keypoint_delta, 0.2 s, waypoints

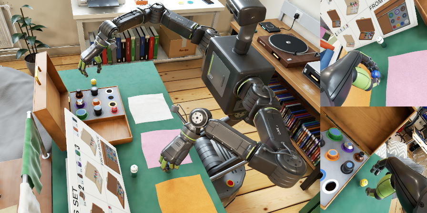R -267 763 1005, 1 100 -1, -89 0 -46, 44, tips 15 17 124, 24 76 126, 6 76 125, -10 40 66, -21 39 60. L 95 808 539, -1 100 0, 74 1 67, 17, tips 14 -28 124, 23 -59 126, 6 -61 126, -10 -43 56, -22 -42 51. Base. Camera 1635, 5 69 72, 100 -8 0

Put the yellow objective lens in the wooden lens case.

R500520500496500498504500502t500500500i500500500m501500501r500500500l500500500 L500500499488500491511500511t501490497i500505499m500506497r501501500l501501501 B500500500
